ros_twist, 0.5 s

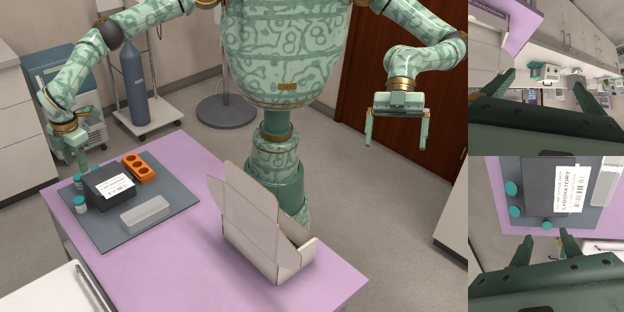R 381 -620 170, 0 -1 -100, 63 77 -1, 51. L 534 184 307, 75 -24 -62, 45 87 21, 110. Base. Camera 1311 -248 911, -78 5 -62, 7 100 -1

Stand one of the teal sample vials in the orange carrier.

right_twist: {linear: {x: 0.000, y: 0.000, z: -0.001}, angular: {x: 0.00, y: 0.00, z: -0.01}}
right_gripper: {position: 0.051}
left_twist: {linear: {x: 0.000, y: 0.000, z: -0.094}, angular: {x: 0.00, y: 0.00, z: 0.00}}
left_gripper: {position: 0.110}
cmd_vel: {linear: {x: 0.000, y: 0.000}, angular: {z: 0.000}}
